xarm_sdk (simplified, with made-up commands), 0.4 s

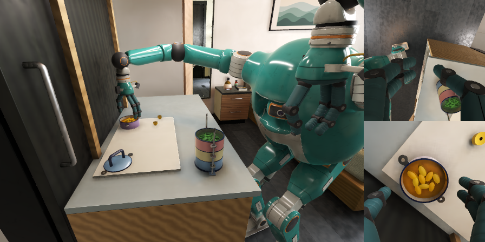R 601 -425 773, 0 0 -100, -50 87 0, 106, tips 0 -62 146, 12 61 147, -12 61 147. L 337 218 916, 0 1 -100, 98 -20 0, 27, tips 0 23 146, 12 -21 147, -12 -21 147. Base. Camera 694 406 1077, -37 -83 -41, -91 42 -2
right.set_servo_cartesian([601.1, -424.6, 773.5, -180.0, 0.3, -150.3])
right.set_gripper_position(717)
right.move_thumb(0.0, -62.5, 145.6)
right.move_index(11.5, 61.0, 146.9)
right.move_middle(-11.5, 60.8, 147.1)
left.set_servo_cartesian([337.0, 218.5, 916.2, -179.9, -0.5, 78.4])
left.set_gripper_position(181)
left.move_thumb(0.0, 22.9, 145.8)
left.move_index(11.5, -21.0, 146.9)
left.move_middle(-11.5, -21.0, 146.9)
base.move(0.0, 0.0, 0.0)

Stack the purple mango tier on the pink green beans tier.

right.set_servo_cartesian([601.9, -424.9, 732.7, -179.9, 0.3, -150.3])
right.set_gripper_position(654)
right.move_thumb(0.0, -57.5, 146.1)
right.move_index(11.5, 57.5, 147.3)
right.move_middle(-11.5, 57.8, 147.0)
left.set_servo_cartesian([337.4, 218.4, 916.0, -179.9, -0.5, 78.4])
left.set_gripper_position(185)
left.move_thumb(0.0, 23.2, 145.1)
left.move_index(11.5, -21.3, 147.0)
left.move_middle(-11.5, -21.3, 147.0)
base.move(0.0, -0.1, 0.0)
